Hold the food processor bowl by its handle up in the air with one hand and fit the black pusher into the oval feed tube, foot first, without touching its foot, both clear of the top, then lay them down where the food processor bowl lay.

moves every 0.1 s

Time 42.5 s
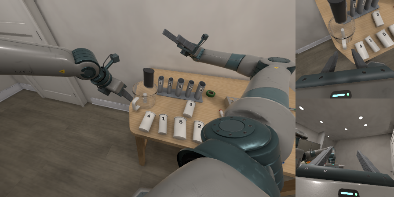C545 R528538389422450462457498590101e622560340 L475601351528586542583500445056e396514269

hold
hold
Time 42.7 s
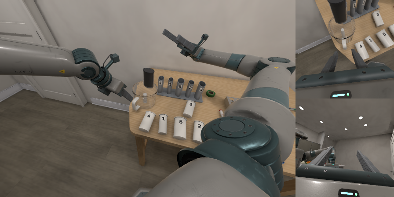C545 R528538389422450462457498590101e622560340 L475602351528586542583500445056e396514269

done
